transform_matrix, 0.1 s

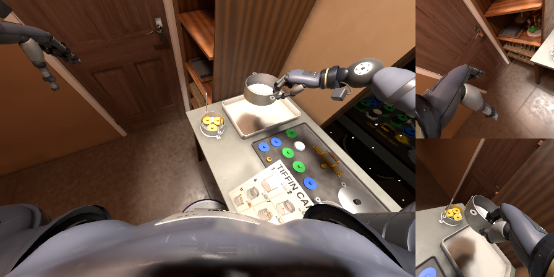R 535 -278 1101, 16 28 -95, 59 74 31, 0, tips 15 42 123, 22 54 125, 6 54 125, -10 43 56, -22 41 51. L 480 401 1243, 0 0 -100, -100 0 0, 96, tips 15 12 123, 21 -106 124, 4 -106 125, -13 -107 122, -28 -104 102. Base. Camera 118 -1 1485, 51 0 -86, 0 -100 0
right matrix: -0.792 0.591 0.156 0.535 0.609 0.743 0.276 -0.278 0.047 0.314 -0.948 1.101; gripper: 0.000; thumb: 0.015 0.042 0.123; index: 0.022 0.054 0.125; middle: 0.006 0.054 0.125; ring: -0.010 0.043 0.056; little: -0.022 0.041 0.051
left matrix: 0.001 -1.000 0.000 0.480 -1.000 -0.001 0.001 0.401 -0.001 0.000 -1.000 1.243; gripper: 0.096; thumb: 0.015 0.012 0.123; index: 0.021 -0.106 0.124; middle: 0.004 -0.106 0.125; ring: -0.013 -0.107 0.122; little: -0.028 -0.104 0.102
base: 0.000 0.000 0.000

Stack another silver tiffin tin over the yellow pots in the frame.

right matrix: -0.796 0.583 0.163 0.555 0.604 0.745 0.285 -0.227 0.045 0.325 -0.945 1.104; thumb: 0.020 0.077 0.102; index: 0.019 0.034 0.115; middle: 0.005 0.034 0.112; ring: -0.011 0.042 0.056; little: -0.021 0.041 0.051
left matrix: 0.001 -1.000 0.000 0.480 -1.000 -0.001 0.000 0.401 0.000 0.000 -1.000 1.242
